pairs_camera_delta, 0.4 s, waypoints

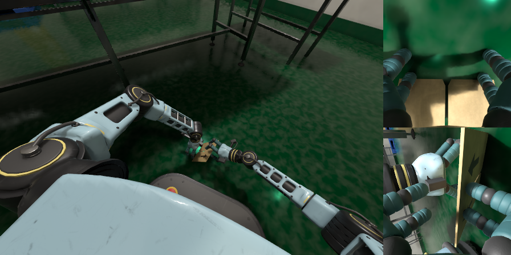R 90 112 692, -73 -12 68, 41 71 57, 40, tips 19 -28 112, 19 28 113, -19 28 112, -19 -28 112. L 19 136 809, 0 56 83, 54 -70 47, 90, tips 19 53 131, 19 -53 131, -19 -53 131, -19 53 131. Base. Head 25 56. Camera 760, 0 -56 -83

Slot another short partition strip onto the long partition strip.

R: position x=+5 y=+10 z=+10 rotation rx=-8.3 ry=+10.1 rz=-6.8 grip=-1 thumb thumb_x=+0 thumb_y=-1 thumb_z=+0 index index_x=+0 index_y=+0 index_z=+0 middle middle_x=+0 middle_y=+0 middle_z=+0 ring ring_x=+0 ring_y=-1 ring_z=+0 | L: position x=+0 y=+3 z=+2 rotation rx=+0.0 ry=-0.1 rz=+0.2 grip=-1 thumb thumb_x=+0 thumb_y=+0 thumb_z=+0 index index_x=+0 index_y=+0 index_z=+0 middle middle_x=+0 middle_y=+3 middle_z=+1 ring ring_x=+0 ring_y=-4 ring_z=+0 | base forward=+0 left=+0 turn_left=+0.0
